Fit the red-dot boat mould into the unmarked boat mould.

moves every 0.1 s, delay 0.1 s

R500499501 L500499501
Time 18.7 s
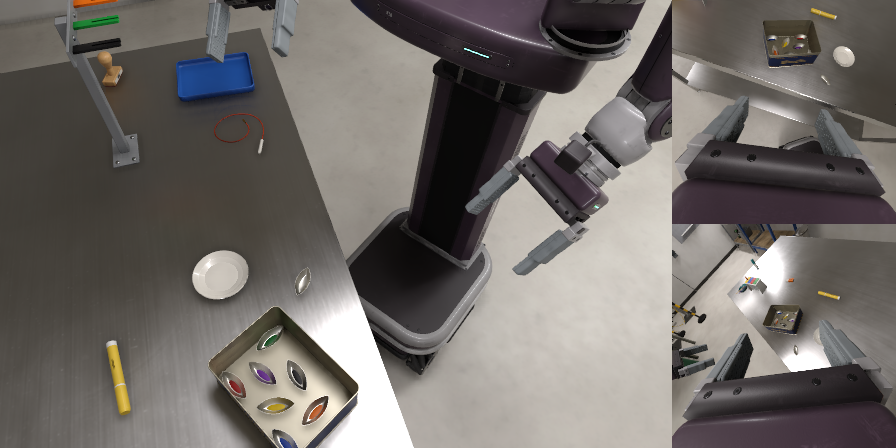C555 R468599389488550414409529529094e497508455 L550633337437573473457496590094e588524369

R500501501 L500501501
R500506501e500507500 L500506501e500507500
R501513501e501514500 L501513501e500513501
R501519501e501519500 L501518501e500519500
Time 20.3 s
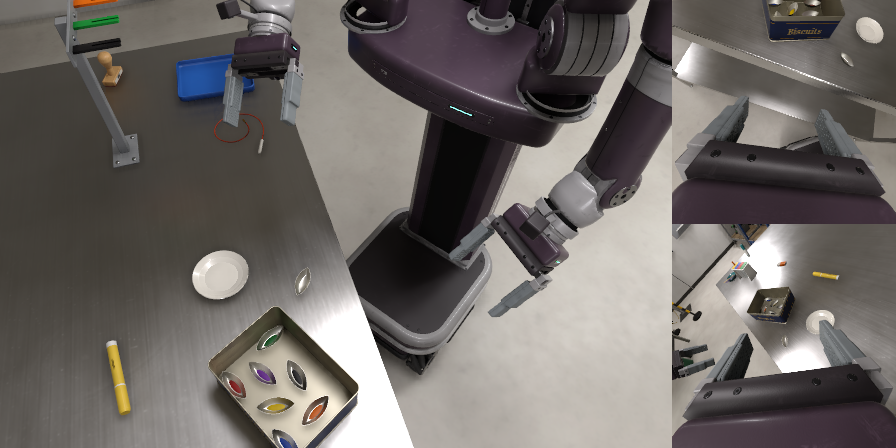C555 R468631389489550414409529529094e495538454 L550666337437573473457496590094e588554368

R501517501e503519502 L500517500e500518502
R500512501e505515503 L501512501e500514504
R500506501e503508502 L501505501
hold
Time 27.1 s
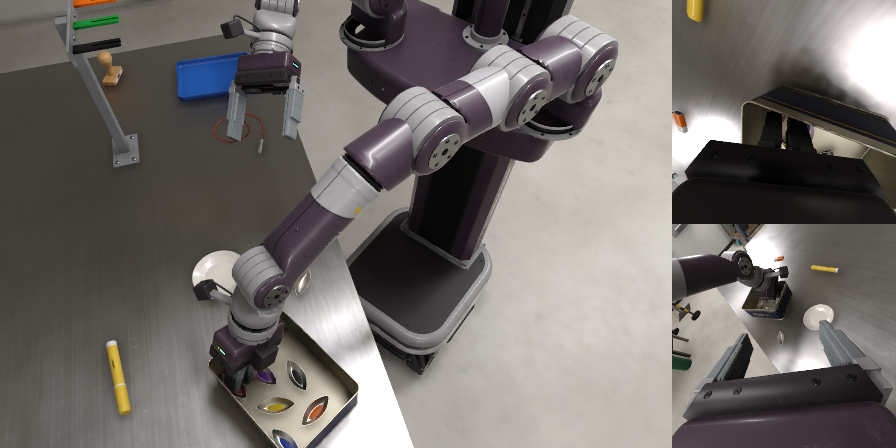C555 R468638389489550414409529529094e497546455 L460692309474593474565537566012e526609362

L501499501
hold
hold
hold
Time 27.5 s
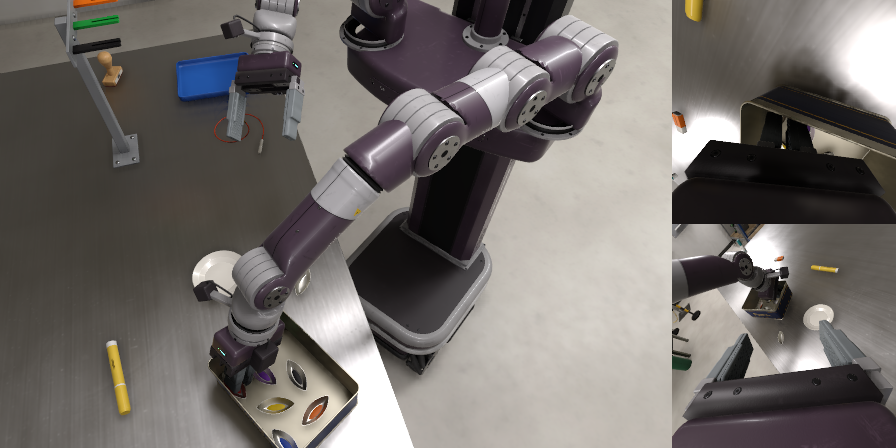C555 R468638389489550414409529529094e497546455 L460692309474593474565537566012e526609362

hold
hold
L501499500500500500488
hold
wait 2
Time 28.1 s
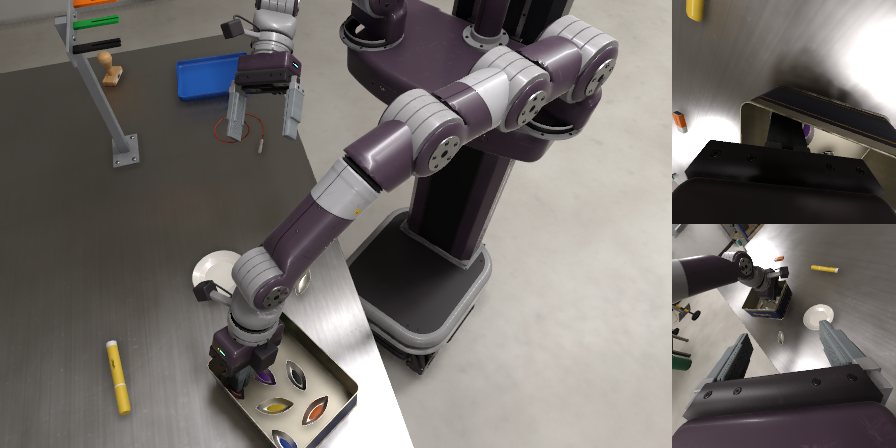C555 R468638389489550414409529529094e497546455 L460691309474593474565537566002e526609362

L502498501
L503492502
L504481504
L505466506
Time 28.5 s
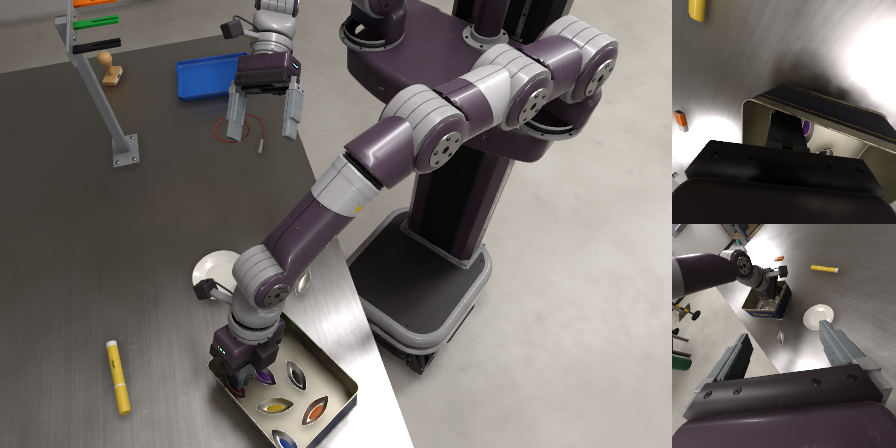C555 R468638389489550414409529529094e497546455 L461688310474593473565537566002e527604362

L507457507
L508456507
L508465507
L505481504
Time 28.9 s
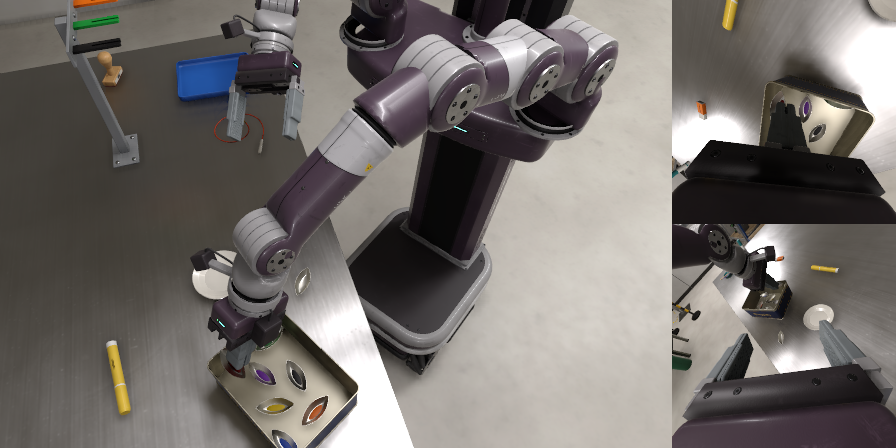C555 R468638389489550414409529529094e497546455 L463672312474593473565537566002e530589365

hold
hold
hold
L504498505500505501500
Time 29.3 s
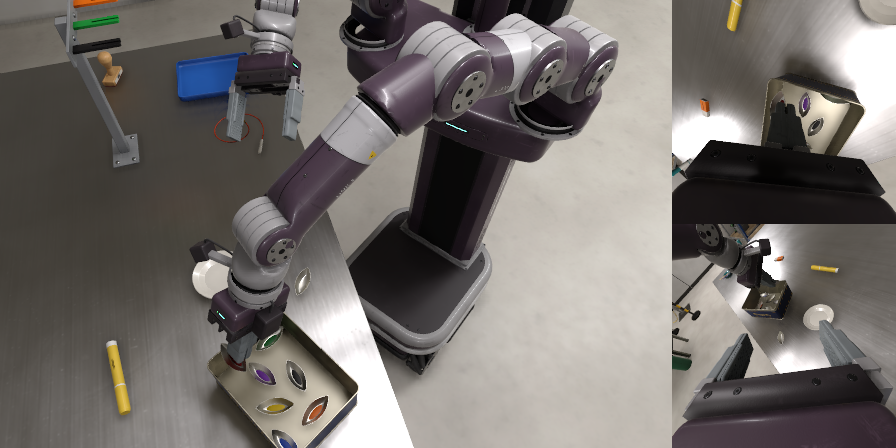C555 R468638389489550414409529529094e497546455 L463670312474593474565537566002e530588365

L507497511501511502500
L510496517501515502500
L511496520501518502500
L513496522501520501500
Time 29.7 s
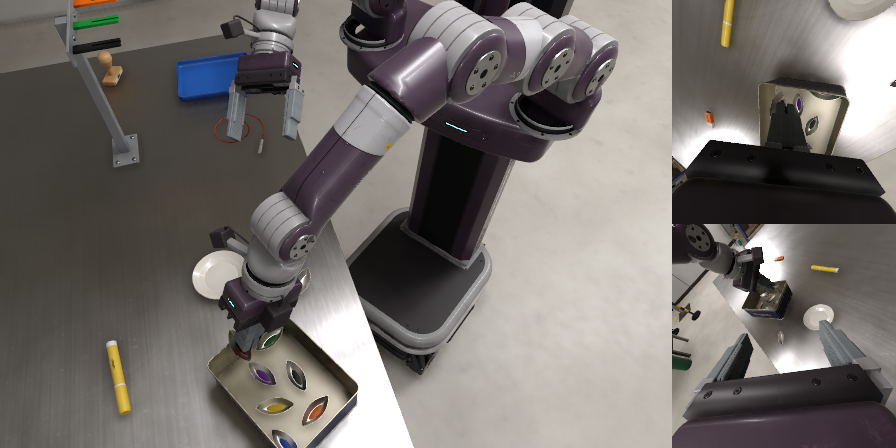C555 R468638389489550414409529529094e497546455 L467669319467592480576539552002e534580366

L513496523501520501500
L514498525501520502500
L514499525500520502500
L514501525499520502500
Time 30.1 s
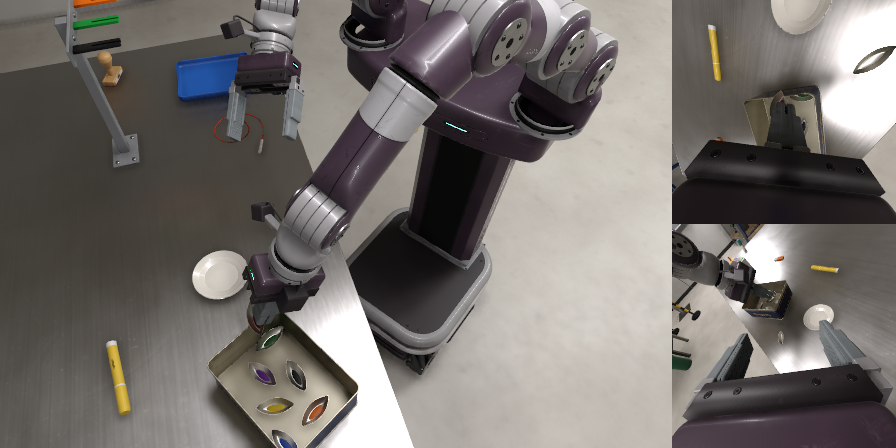C555 R468638389489550414409529529094e497546455 L472669328461591490586540530002e537574367

L514504526500519501500
L514507526500520501500
L515509526499520502500
L515512527499520502500
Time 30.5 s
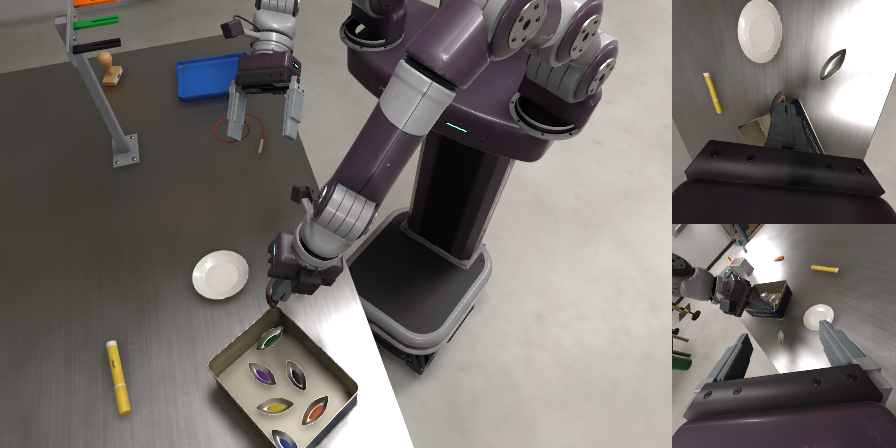C555 R468638389489550414409529529094e497546455 L478671340457590502590543501002e541570369

L515514527499519502500
L513514523499517502500
L511513518499513501500
L507507510500507501500
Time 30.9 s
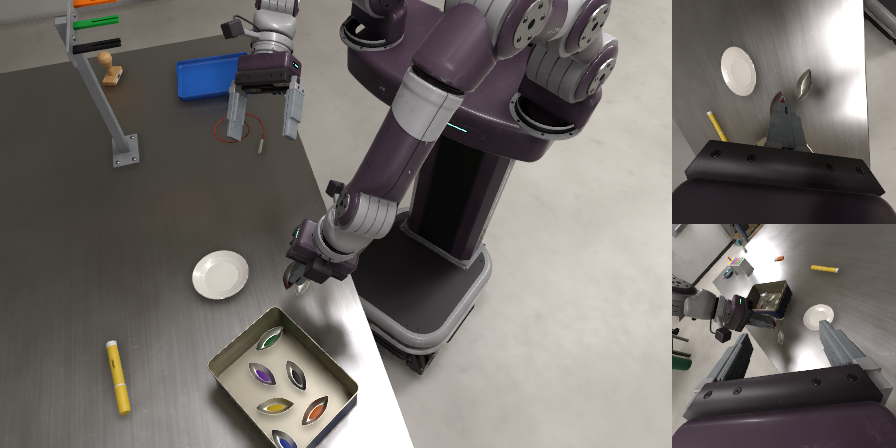C555 R468638389489550414409529529094e497546455 L483677349456589511587545480002e542570369

L503502504500503500500
hold
hold
L504505505
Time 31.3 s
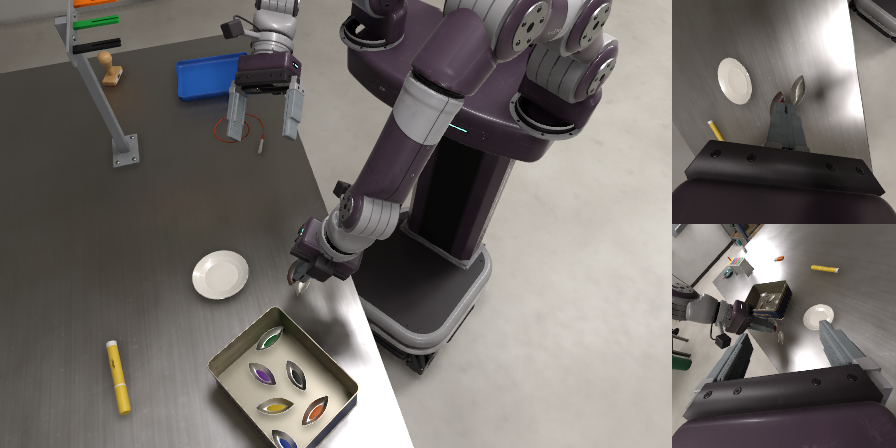C555 R468638389489550414409529529094e497546455 L484678350456589513586545476002e542571369

L506512509500501500500
L506517509
L505518507500501500500
L504516504500502500500
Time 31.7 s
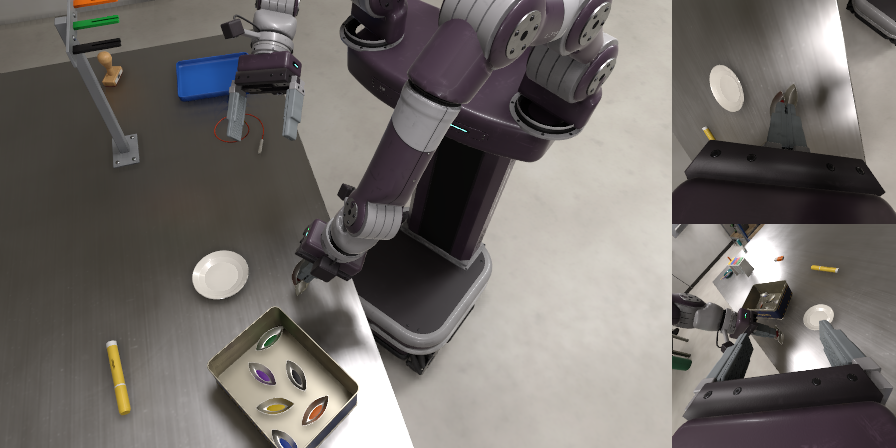C555 R468638389489550414409529529094e497546455 L486685354457589513586545475002e541575369

L502513502
L501510501
L501508501
L501506501
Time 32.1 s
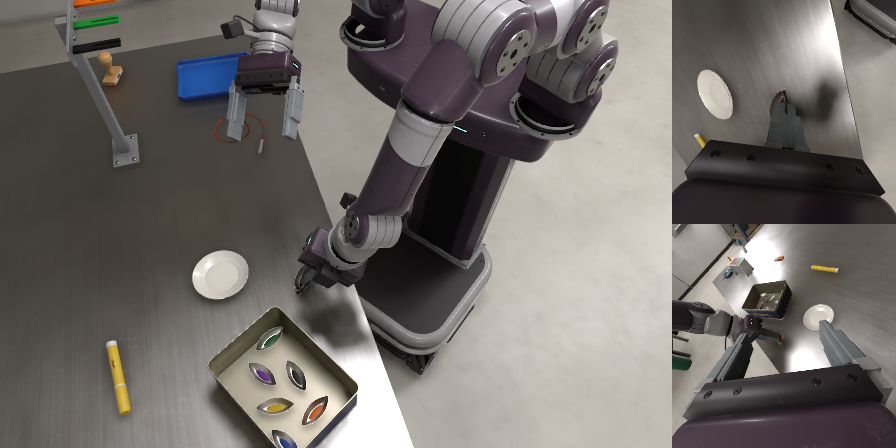C555 R468638389489550414409529529094e497546455 L486690354457589514585545474002e539578368

L501505501
hold
hold
hold
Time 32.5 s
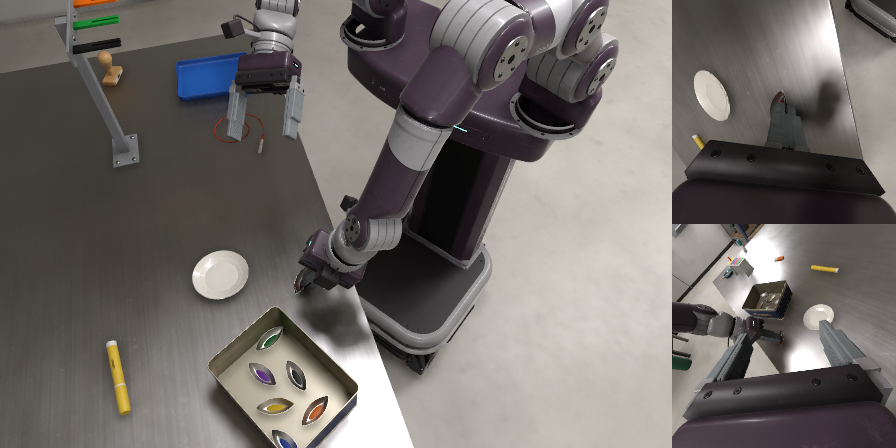C555 R468638389489550414409529529094e497546455 L486691354457589514585546474002e539580368

L501501500500500500512
hold
hold
hold
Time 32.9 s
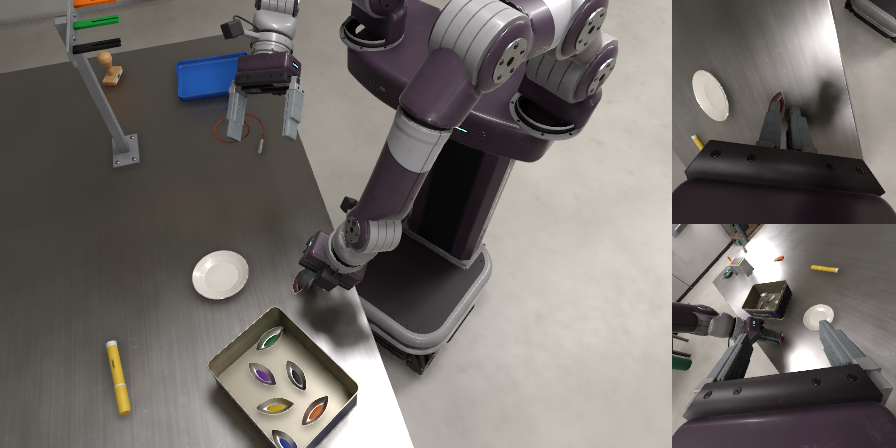C555 R468638389489550414409529529094e497547455 L486692354457589514585546474014e539580368

L503493501
L506484500
L506477499499500501500
L505473500499500503500
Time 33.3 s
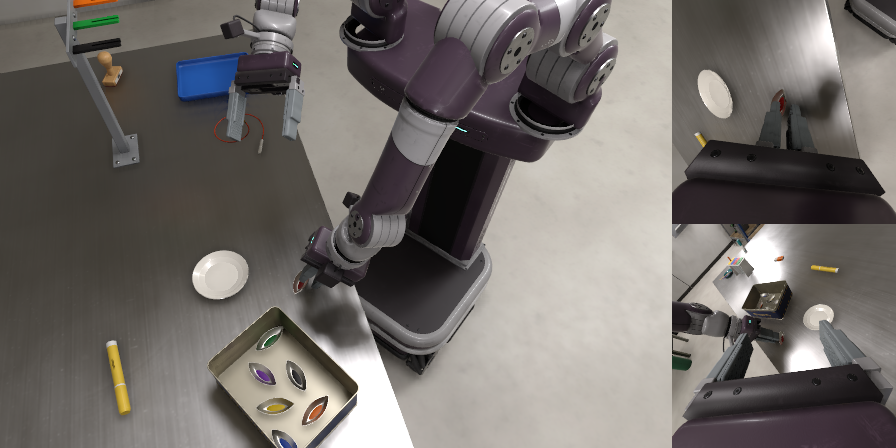C555 R468638389489550414409529529094e497546455 L488686354456589513585546473014e542575369

L505467502498499506516
Re501500500 L506457503497498508500e521469513
L507450504496498510540
L508450505496499512540
